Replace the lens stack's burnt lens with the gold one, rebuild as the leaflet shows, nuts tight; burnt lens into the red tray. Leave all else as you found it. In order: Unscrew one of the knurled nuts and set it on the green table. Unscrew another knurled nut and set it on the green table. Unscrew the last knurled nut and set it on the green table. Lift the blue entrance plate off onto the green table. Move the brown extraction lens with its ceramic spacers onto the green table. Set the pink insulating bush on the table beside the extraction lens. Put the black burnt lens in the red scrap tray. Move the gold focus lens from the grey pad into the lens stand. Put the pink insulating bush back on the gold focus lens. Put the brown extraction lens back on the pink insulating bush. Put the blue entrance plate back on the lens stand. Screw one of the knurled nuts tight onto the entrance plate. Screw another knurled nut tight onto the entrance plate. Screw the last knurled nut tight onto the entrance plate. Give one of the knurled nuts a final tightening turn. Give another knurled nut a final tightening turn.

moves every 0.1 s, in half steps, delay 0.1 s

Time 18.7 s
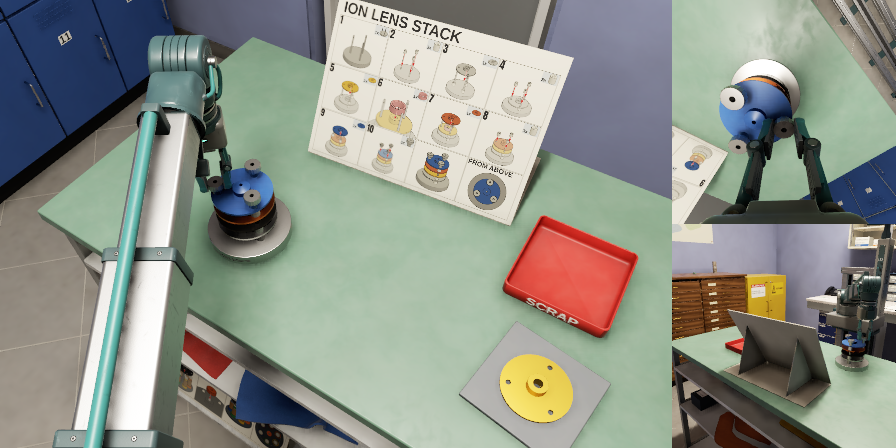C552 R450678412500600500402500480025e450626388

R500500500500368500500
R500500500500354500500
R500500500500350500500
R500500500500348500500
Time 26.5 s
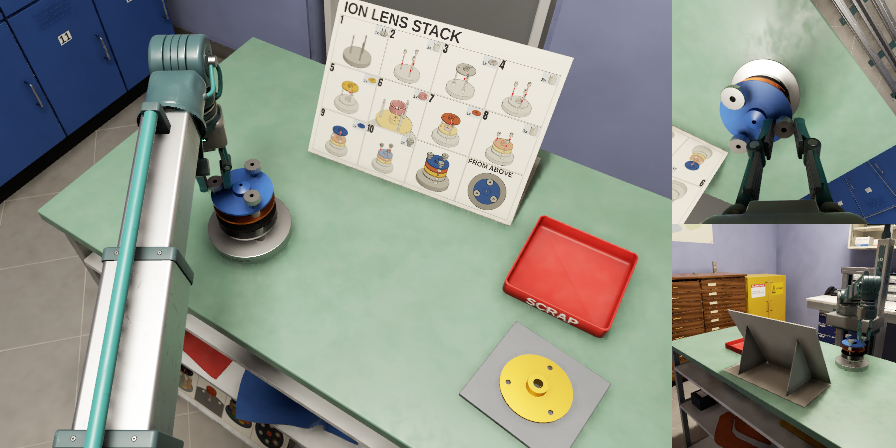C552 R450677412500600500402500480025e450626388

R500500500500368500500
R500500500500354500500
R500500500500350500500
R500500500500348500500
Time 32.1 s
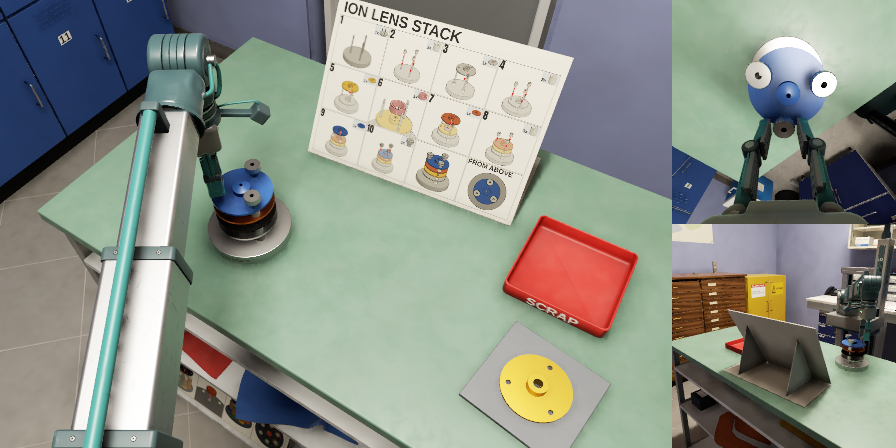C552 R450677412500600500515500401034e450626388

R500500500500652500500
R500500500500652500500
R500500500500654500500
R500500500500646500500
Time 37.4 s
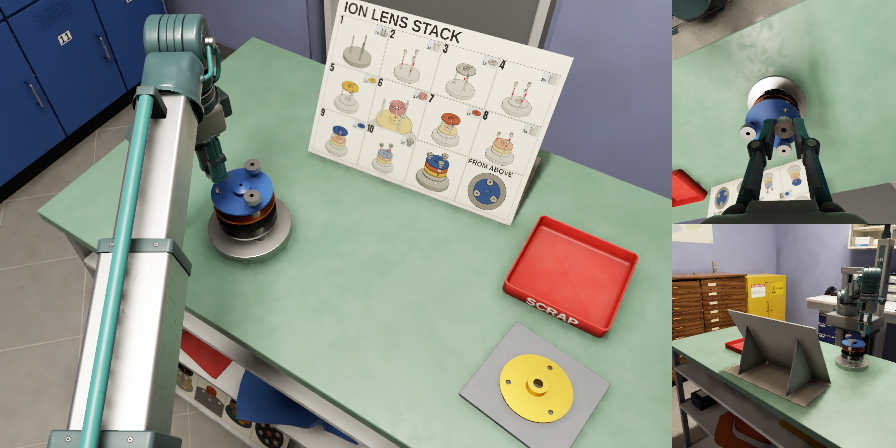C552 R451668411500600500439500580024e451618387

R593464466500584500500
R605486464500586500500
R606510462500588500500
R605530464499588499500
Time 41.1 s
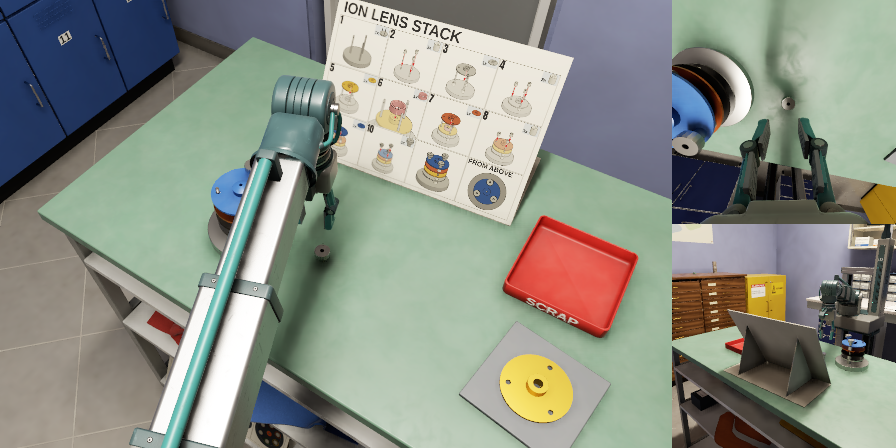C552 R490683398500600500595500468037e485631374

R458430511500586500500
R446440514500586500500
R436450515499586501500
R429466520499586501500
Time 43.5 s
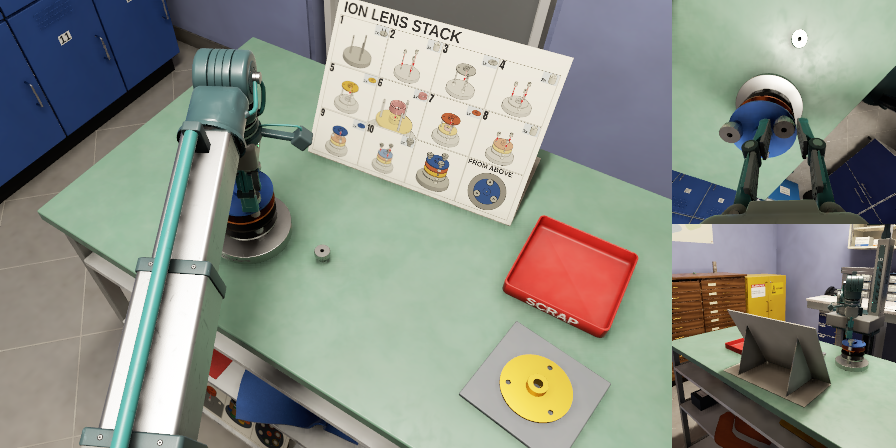C552 R465678405500600500501500400034e463627380

hold
hold
hold
hold
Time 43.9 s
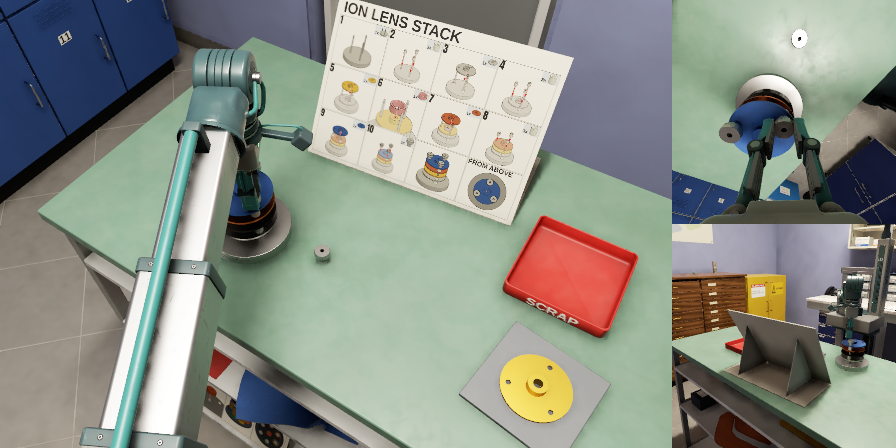C552 R465678405500600500501500400024e463627380

hold
R500500500500456500500
R500500500500410500500
R500500500500372500500
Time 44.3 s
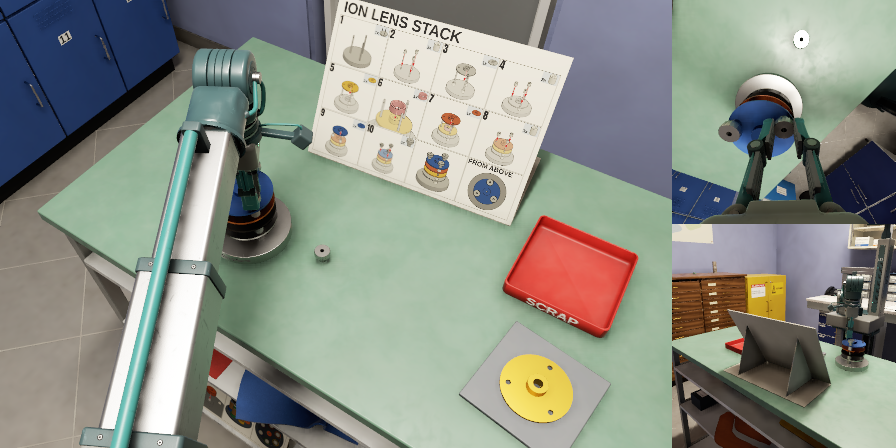C552 R465678405500600500510500400024e463627380

R500500500500358500500
R500500500500354500500
R500500500500354500500
R500500500500354500500
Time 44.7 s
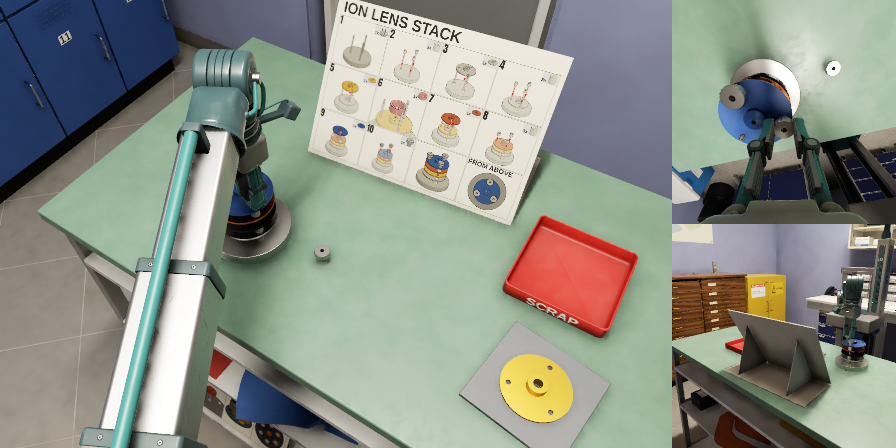C552 R466678405500600500575500434024e463627380

R500500500500354500500
R500500500500352500500
R500500500500352500500
R500500500500354500500
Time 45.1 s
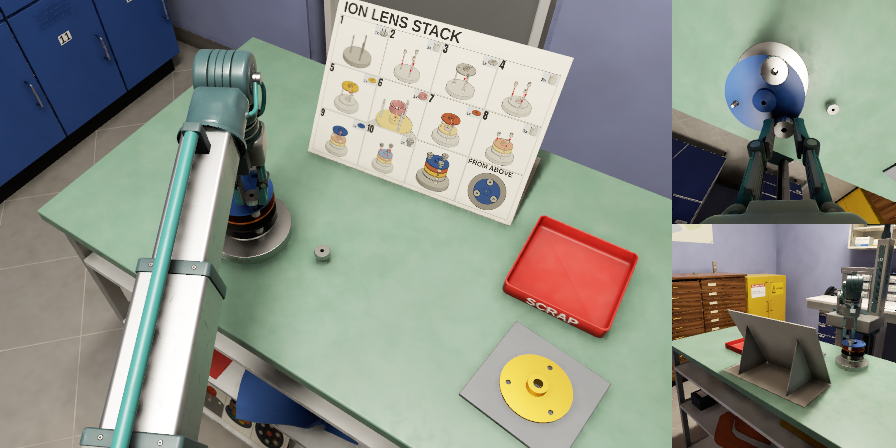C552 R466678405500600500600500509024e463627380

R500500500500354500500
R500500500500354500500
R500500500500354500500
R500500500500354500500
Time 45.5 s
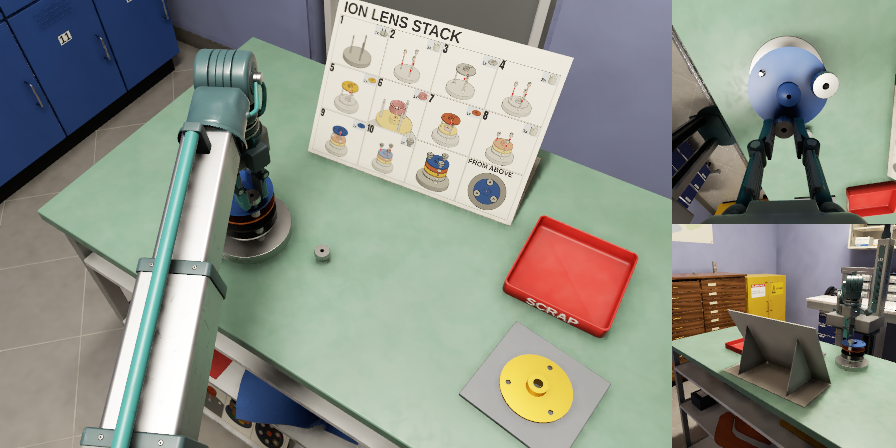C552 R466678405500600500563500578024e463627380

R500500500500354500500
R499500499500354500500
R499500499500354500500
R499500499500354500500
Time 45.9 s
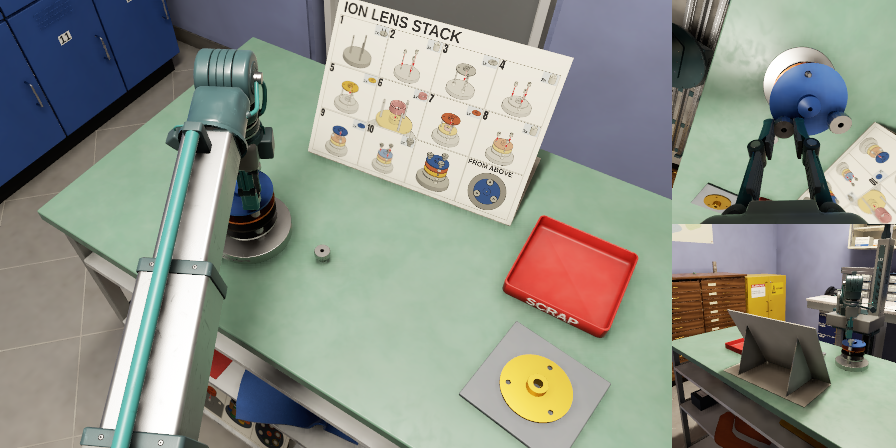C552 R466678405500600500489500599024e464627380

R499500499500354500500
R499500499500354500500
R499500499500360500510
R499500499500398500500
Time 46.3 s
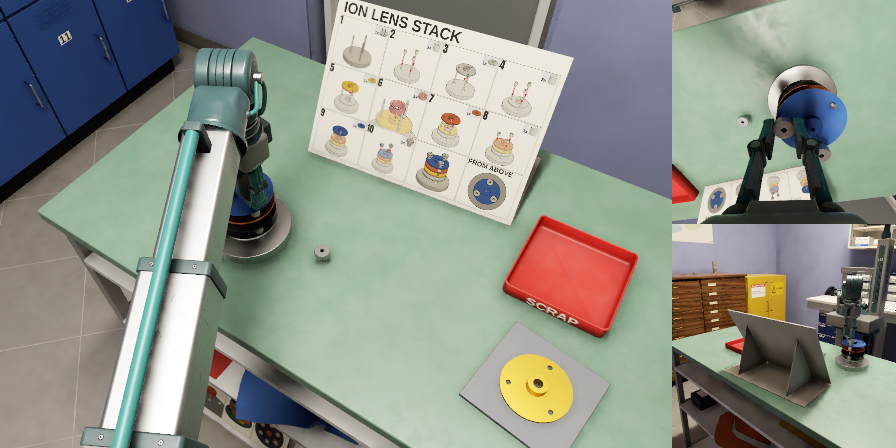C552 R466678405500600500421500561024e463627380

R499500499500440500500
hold
R501500501500500500500
R501500501500546500500
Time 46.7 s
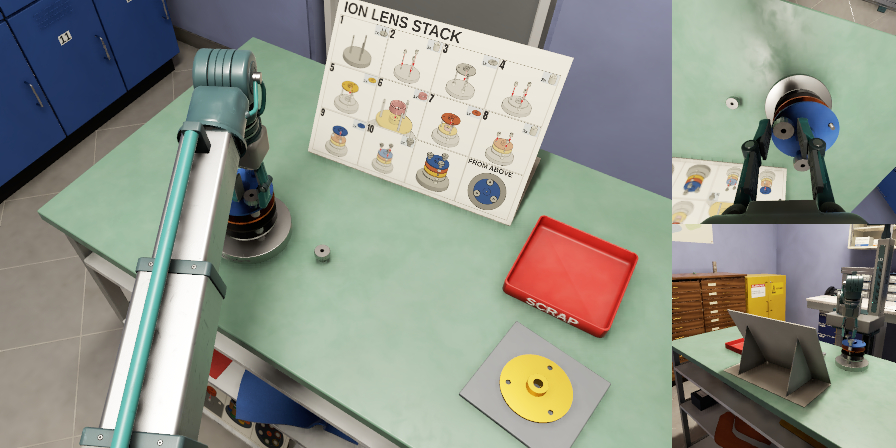C552 R465678404500600500405500530034e463627380

R500500500500592500500
R500500500500628500500
R500500500500644500500
R500500500500650500500
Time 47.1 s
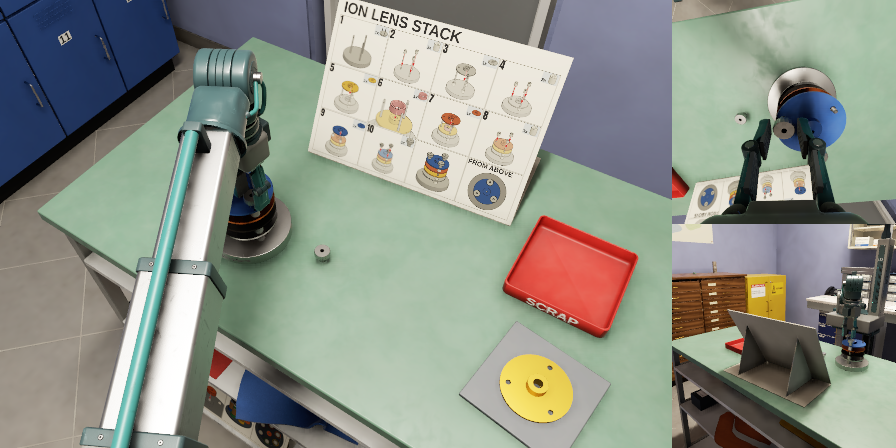C552 R465678404500600500429500570034e463627380

R500500500500652500500
R500500500500652500500
R500500500500652500500
R500500500500652500500
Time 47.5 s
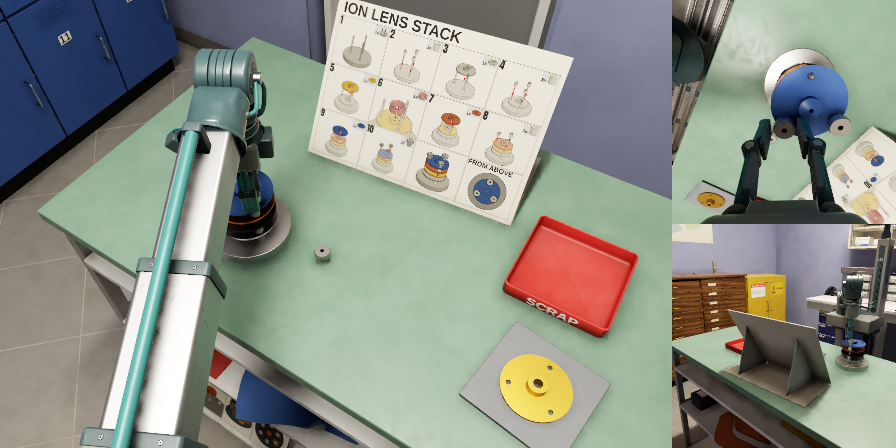C552 R465678404500600500504500600034e463627380

R500500500500654500500
R500500500500654500500
R500500500500654500500
R500500500500652500500
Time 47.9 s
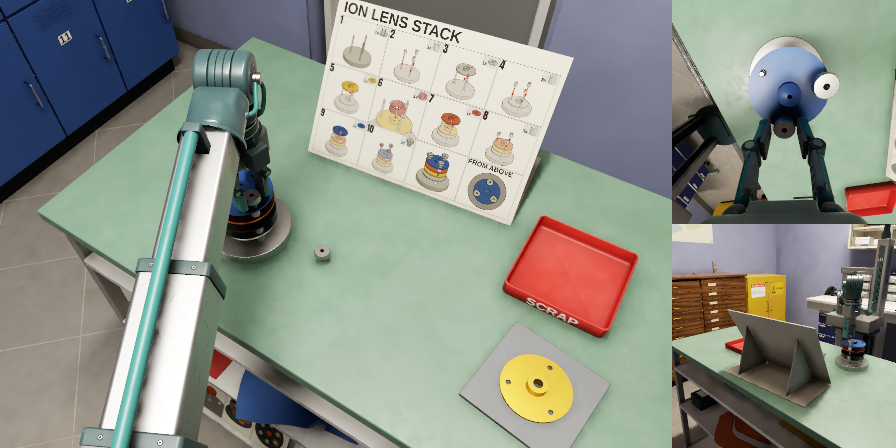C552 R465678405500600500577500564034e463627380

R500500500499652501500
R500500500499652501500
R500500500500652500500
R500500500500652500500
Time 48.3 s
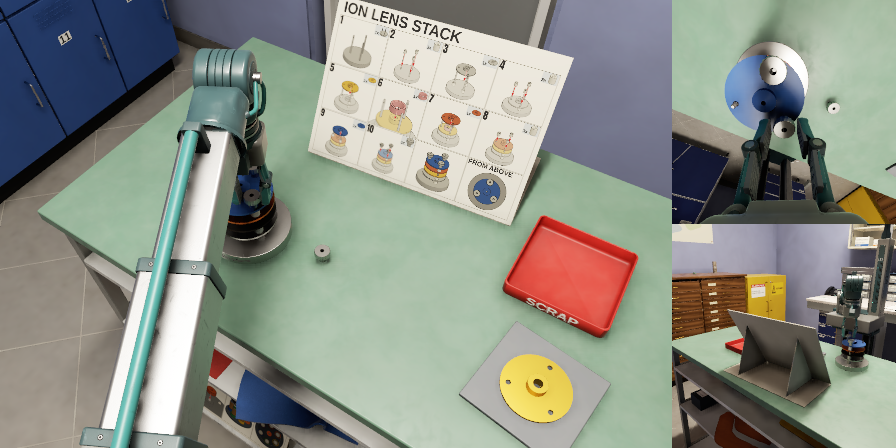C552 R465678405500600500599500486034e463627380

R500500500500652500500
R500500500500654500500
R500500500500654500500
R500500500500654500500
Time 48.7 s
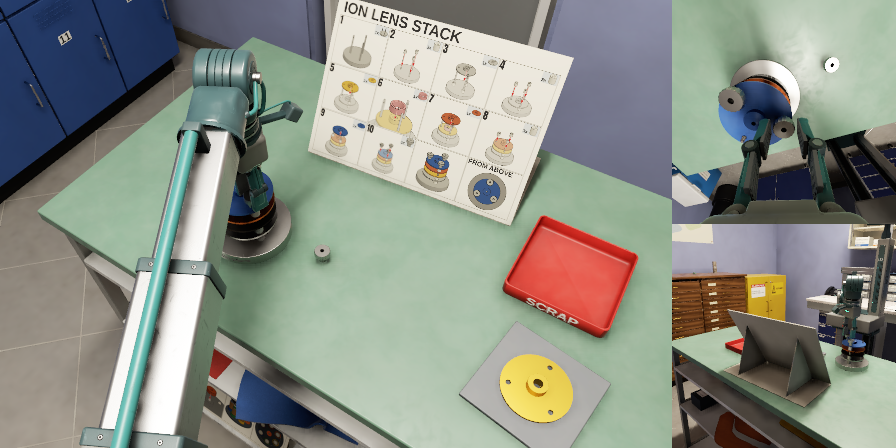C552 R466678405500600500556500417034e463627380

R500500500500652500500
R500500500500652500500
R500500500500652500500
R500500500500652500500
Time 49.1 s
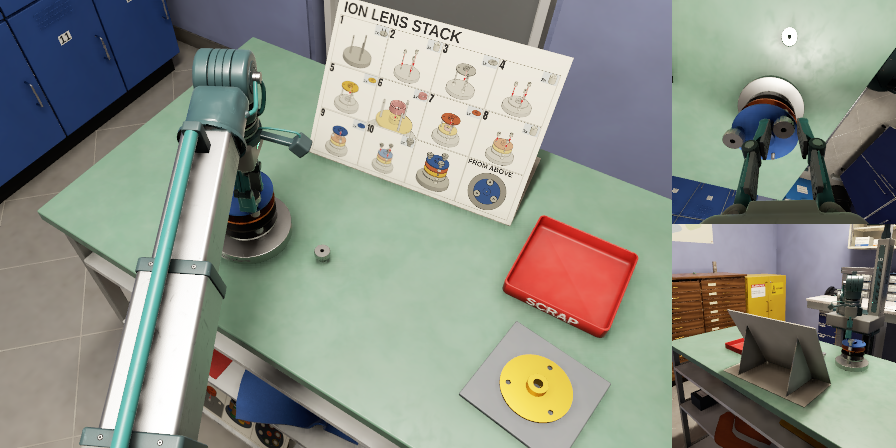C552 R465678404500600500475500403034e463627380

R500500500500652500500
R500500500500652500500
R500500500500646500500
R500500500500606500500
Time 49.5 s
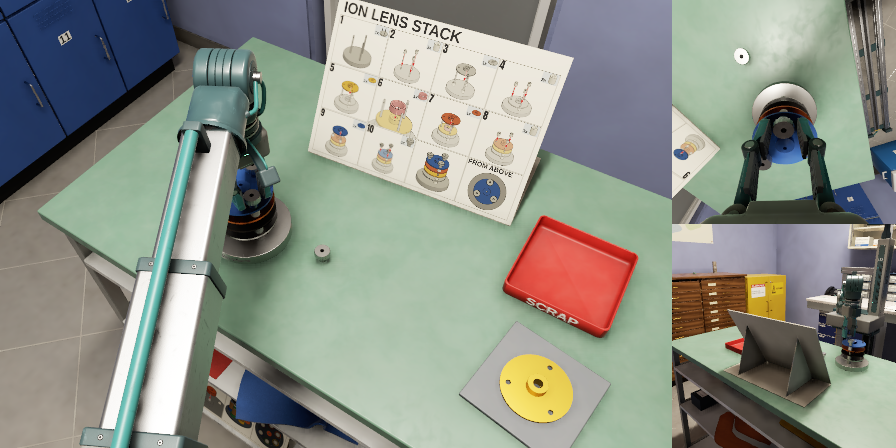C552 R465678404500600500412500453034e463627380

R500500500500562500500
hold
R500500500500508500487
hold
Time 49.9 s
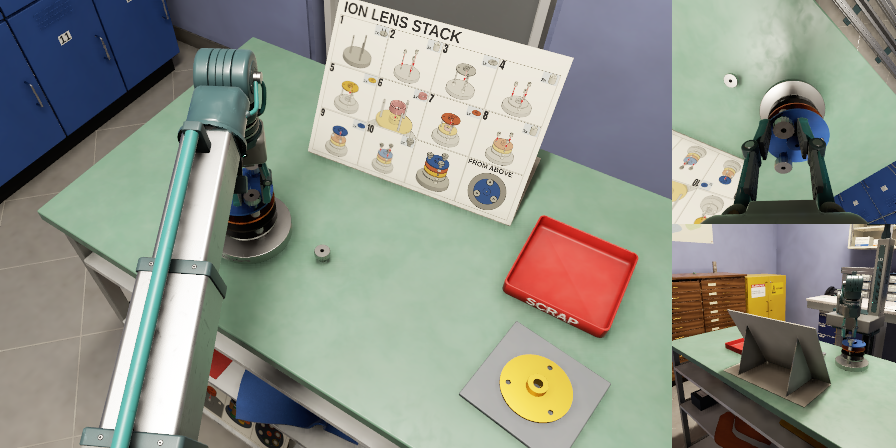C552 R465678404500600500401500488034e463627380

hold
hold
hold
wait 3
R500500500500454500500
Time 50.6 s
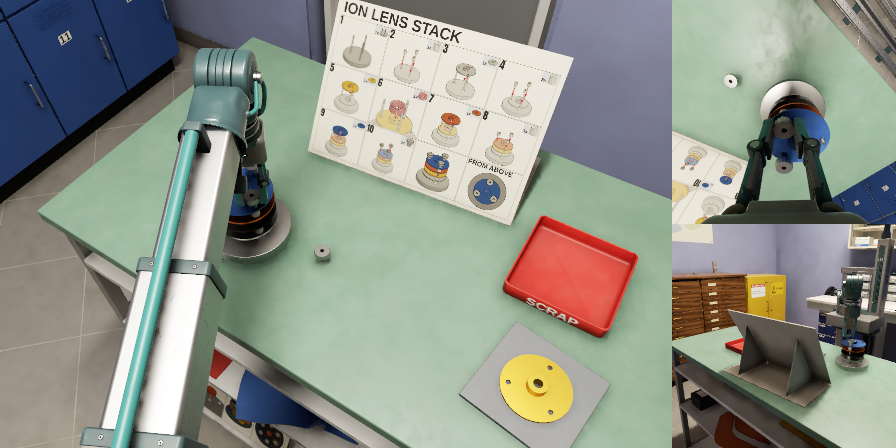C552 R466678405500600500401500488025e463627380

R500500500500406500500
R500500500500368500500
R500500500500354500500
R500500500500350500500
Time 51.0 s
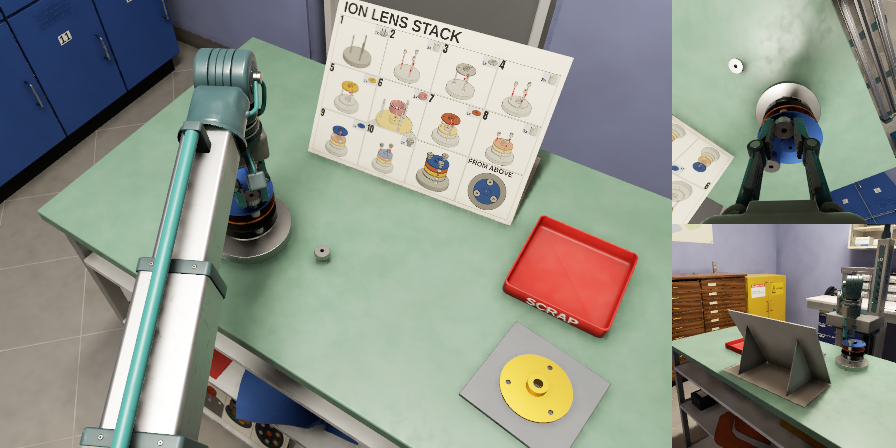C552 R466678405500600500412500452024e463627380

R500500500500348500500
R500500500500348500500
R500500500500348500500
R500500500500348500500
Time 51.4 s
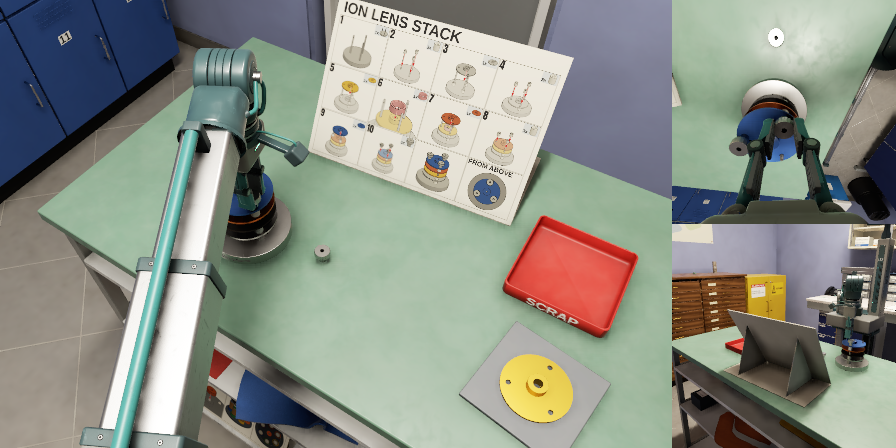C552 R466678405500600500476500403024e463627380

R500500500500348500500
R499500499500346500500
R499500499500346500500
R499500499500346500500
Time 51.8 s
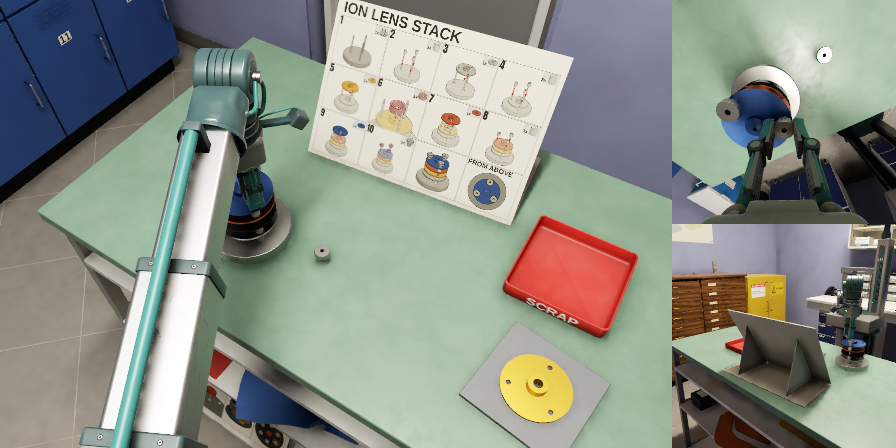C552 R466678405500600500555500417024e463627380

R499500499500348500500
R499500499500348500500
R500500500500348500500
R500500500500346500500
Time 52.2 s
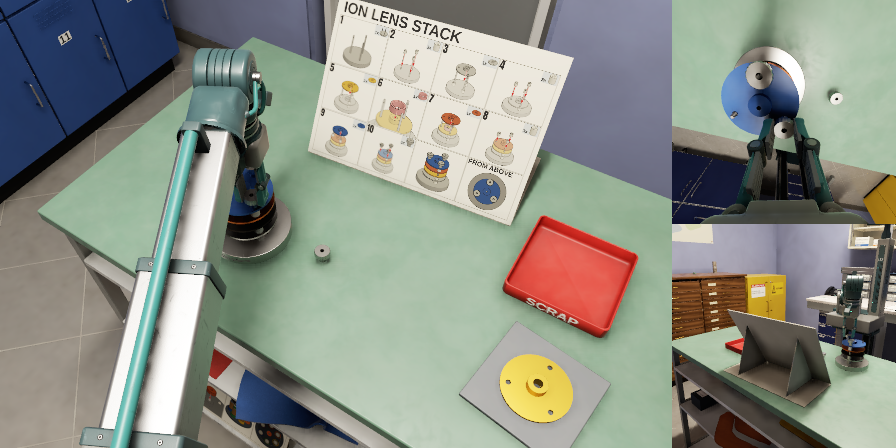C552 R466678405500600500599500485024e463627380

R500500500500346500500
R500500500500346500500
R500500500499348499500
R500500500499348499500
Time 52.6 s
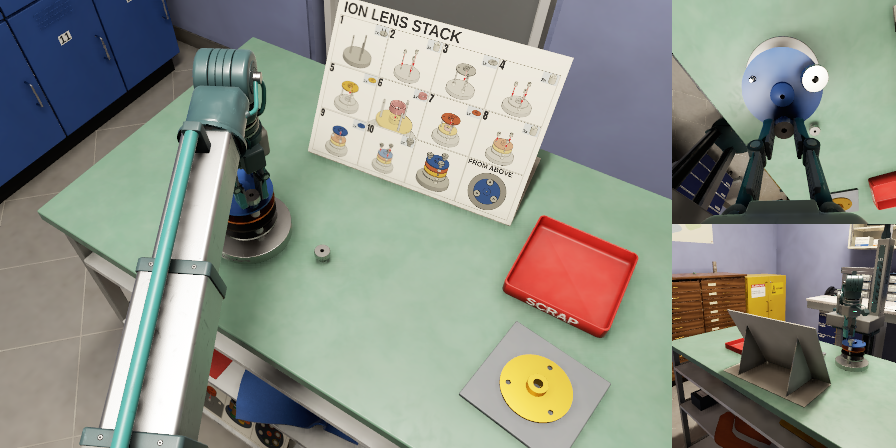C552 R465678405500600500577500564024e463627380

R500500500500348500500
R500500500500348500500
R500500500500348500500
R500500500500346500500
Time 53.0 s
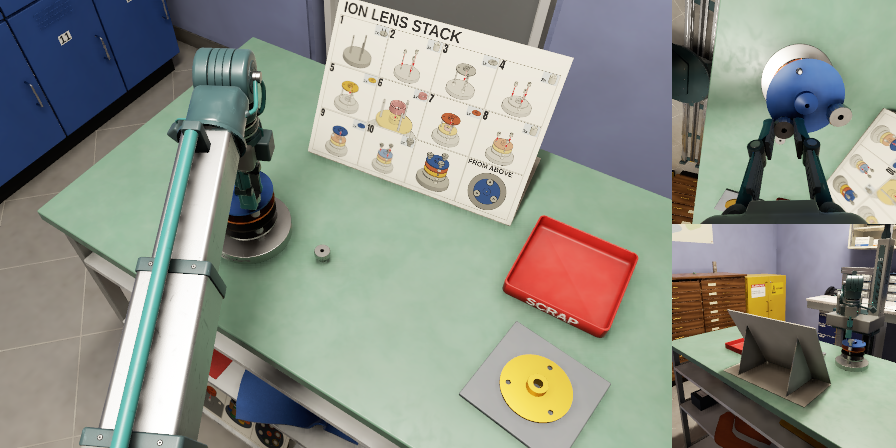C552 R465678405500600500504500600024e463626380

R500500500500346500500
R500500500500346500500
R500500500500356500510
R500500500500394500500
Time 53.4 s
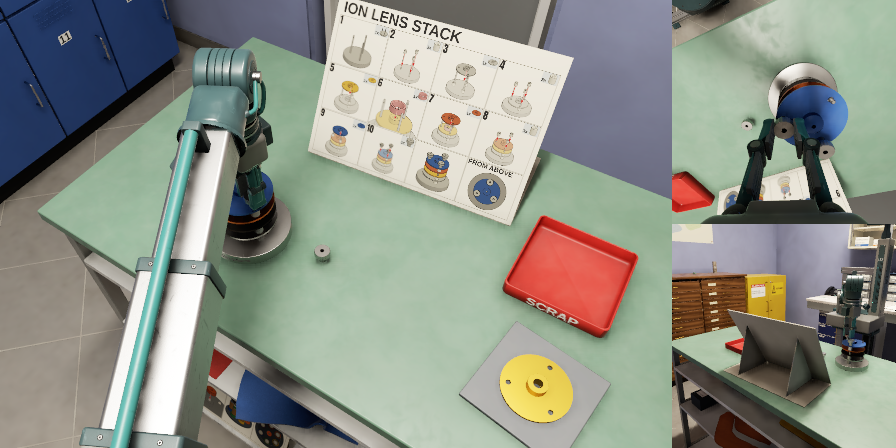C552 R465678405500600500428500570024e463626380

R500500500500438500500
hold
hold
hold
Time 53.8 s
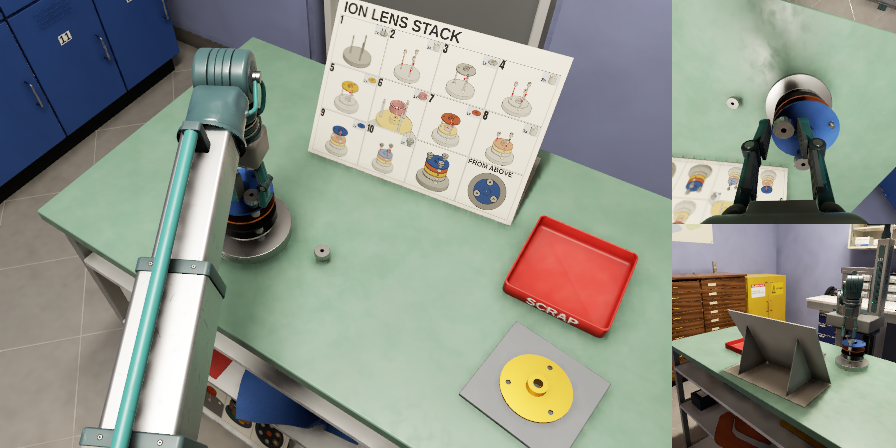C552 R465678405500600500405500530034e463626380

R500500500500508500500
R500500500500548500500
R500500500500592500500
R500500500500628500500
